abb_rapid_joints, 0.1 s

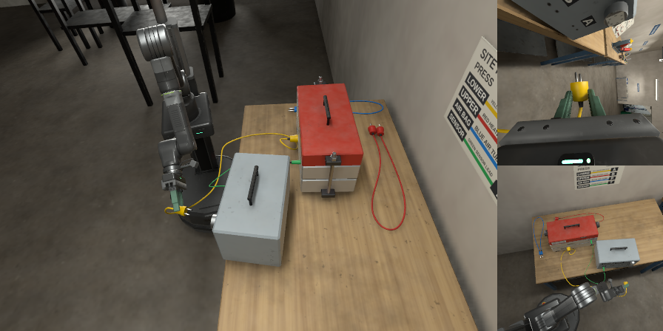R joints -4 48 97 8 -27 -87, 705 -31 953, 88 0 -47, 47 -15 87, 30. Torso joints 482. Base. Camera 1354 190 1800, -68 5 -73, 18 98 -10
MoveAbsJ [-4.3,47.8,97.0,8.4,-26.9,-86.6], vmax, fine, tool0;
g_MoveTo 29.5;
Set_torso [481.9];
Set_base [0.0,0.0,0.0];

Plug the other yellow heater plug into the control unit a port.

MoveAbsJ [-6.1,55.0,91.4,7.3,-36.4,-86.6], vmax, fine, tool0;
g_MoveTo 0.0;
Set_base [-0.3,0.0,0.0];
